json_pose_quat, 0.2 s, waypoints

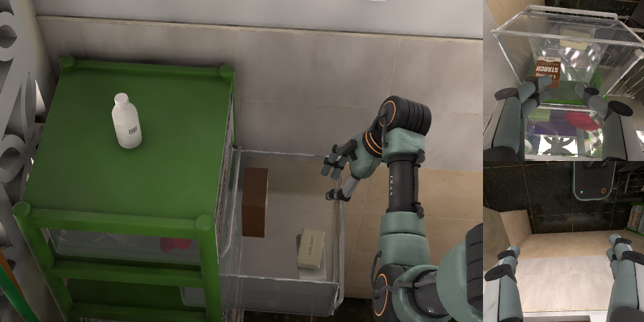R 314 -327 580, 0 0 -100, 0 100 0, 126, tips 0 -75 146, 12 74 147, -12 74 147. L 489 411 252, 1 45 -89, -100 -2 -2, 34, tips 0 26 146, 12 -25 146, -12 -25 147. Camera -358 495 1476, 58 6 -81, 9 -100 -1
{"right": {"position": [0.314, -0.327, 0.580], "rotation": [0.001, 0.000, -1.000, 0.000], "gripper": 0.126, "thumb": [0.000, -0.075, 0.146], "index": [0.012, 0.074, 0.147], "middle": [-0.012, 0.074, 0.147]}, "left": {"position": [0.489, 0.411, 0.252], "rotation": [0.169, -0.698, 0.677, 0.161], "gripper": 0.034, "thumb": [0.000, 0.026, 0.146], "index": [0.012, -0.025, 0.146], "middle": [-0.012, -0.025, 0.147]}}

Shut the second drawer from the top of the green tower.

{"left": {"position": [0.485, 0.376, 0.210], "rotation": [0.165, -0.696, 0.679, 0.165], "thumb": [0.000, 0.027, 0.145], "middle": [-0.012, -0.026, 0.146]}}
